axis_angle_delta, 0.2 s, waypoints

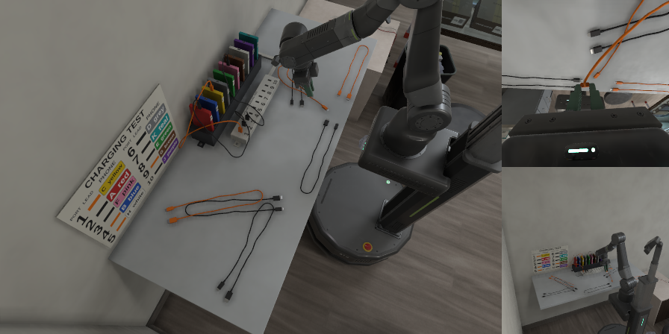R 427 18 124, -37 -8 -93, 21 -98 0, 15. Base. Camera 289 785 991, 20 -41 -89, -90 -44 0

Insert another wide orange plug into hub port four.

position: 1.7 2.9 0.5; rotation: 0.23 -0.52 0.82 20.1; gripper: 0.0
base: 0.0 0.0 0.0
